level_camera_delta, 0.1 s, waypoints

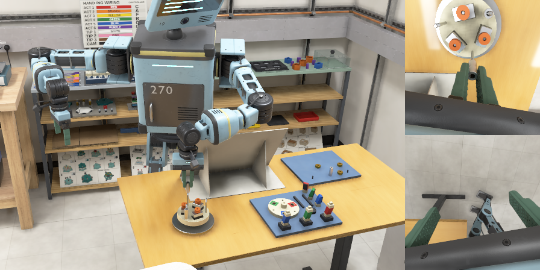R -548 849 1652, -1 100 0, -55 -1 84, 110. L -34 926 1435, 0 100 0, -100 0 -6, 13. Base. Camera 1074, 1 45 89, 100 -2 0

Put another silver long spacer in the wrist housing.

R500500500500499500500 L500505500500500500494 B500500500
